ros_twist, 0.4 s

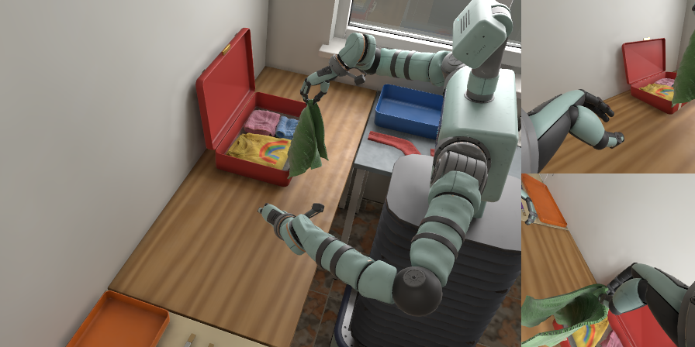R 454 -46 362, 9 3 -100, 92 38 9, 0, tips 15 38 102, 13 52 105, 3 47 105. L 443 280 208, 1 -64 -77, -97 17 -15, 30, tips 12 -18 104, 18 -60 105, 3 -60 106. Base. Camera 222 1170 1171, 22 -71 -67, -94 -33 4

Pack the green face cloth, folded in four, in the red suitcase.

right_twist: {linear: {x: 0.013, y: 0.132, z: -0.010}, angular: {x: 0.00, y: 0.00, z: 0.00}}
right_gripper: {position: 0.000}
right_thumb: {thumb_x: 0.000, thumb_y: 0.000, thumb_z: 0.000}
right_index: {index_x: 0.000, index_y: 0.000, index_z: 0.000}
right_middle: {middle_x: 0.000, middle_y: 0.000, middle_z: 0.000}
left_twist: {linear: {x: -0.028, y: -0.074, z: -0.013}, angular: {x: -0.56, y: 0.23, z: 0.12}}
left_gripper: {position: 0.030}
left_thumb: {thumb_x: 0.000, thumb_y: 0.000, thumb_z: 0.000}
left_index: {index_x: 0.000, index_y: 0.000, index_z: 0.000}
left_middle: {middle_x: 0.000, middle_y: 0.000, middle_z: 0.000}
cmd_vel: {linear: {x: 0.000, y: 0.000}, angular: {z: 0.000}}
